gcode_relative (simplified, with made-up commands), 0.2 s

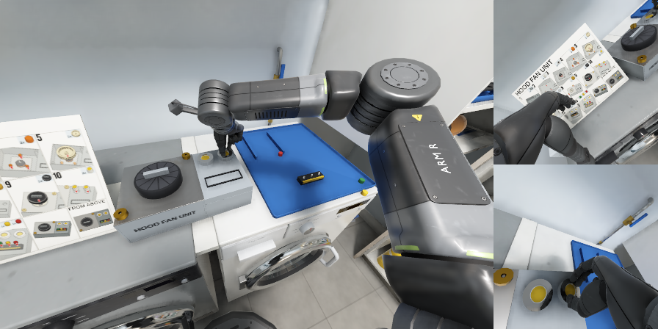R 566 -123 119, 2 1 -100, 87 -49 1, 23, tips 15 29 124, 24 68 125, 6 66 125, -10 40 65, -21 39 59. L 329 422 204, 0 0 -100, -100 9 0, 96, tips 15 12 123, 21 -106 124, 4 -106 125, -13 -107 122, -28 -104 102. Base. Head -20 35. Camera 137 -28 448, 69 -28 -67, -34 -94 5

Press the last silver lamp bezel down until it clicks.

T1 G91 G1 X0.2 Y0.7 Z5.6 A0.0 B0.0 C0.0 S3.1
T1 M100 (thumb) 0.0 4.8 -2.0
T1 M100 (index) 0.0 -2.8 -0.9
T1 M100 (middle) 0.0 -2.8 -2.0
T1 M100 (little) 1.0 -1.0 -1.0
T2 G91 G1 X-0.3 Y0.2 Z0.0
